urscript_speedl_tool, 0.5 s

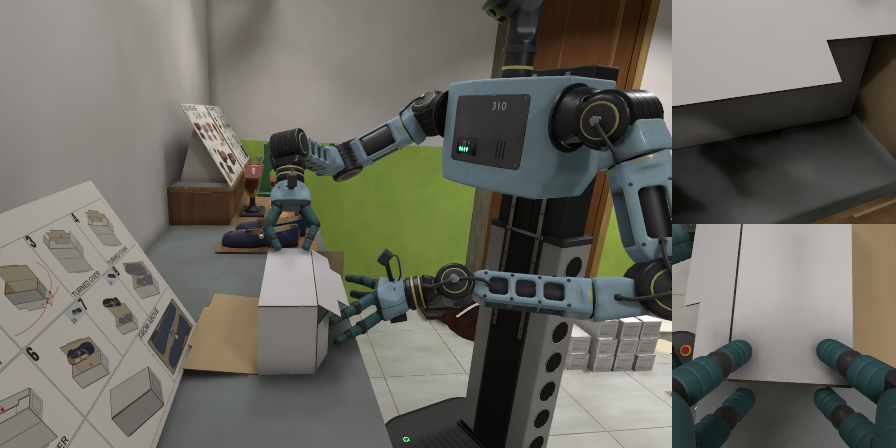R -78 261 774, 9 86 -50, -99 1 -16, 40, tips 18 -28 131, 19 28 131, -19 29 131, -19 -28 131. L 19 355 699, -94 31 17, 18 0 98, 112, tips 18 94 113, 19 -94 113, -19 -94 113, -19 95 113. Base. Camera 381, 1 26 96, 100 -4 0

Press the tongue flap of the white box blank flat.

speedl(in_tool([0.003, -0.044, -0.002, 0.27, 0.01, 0.23]), a=5) # right
rq_move(162) # right
set_thumb([0.001, 0.004, -0.001]) # right
set_index([0.000, -0.003, 0.001]) # right
set_middle([0.000, -0.001, -0.002]) # right
set_ring([0.000, 0.000, 0.000]) # right
speedl(in_tool([0.020, 0.000, -0.009, 0.19, -0.01, -0.06]), a=5) # left
rq_move(0) # left
set_thumb([0.000, 0.000, 0.000]) # left
set_index([0.000, 0.000, 0.000]) # left
set_middle([0.000, 0.000, 0.000]) # left
set_ring([0.000, 0.000, 0.000]) # left
set_base([0.000, 0.000, 0.000])
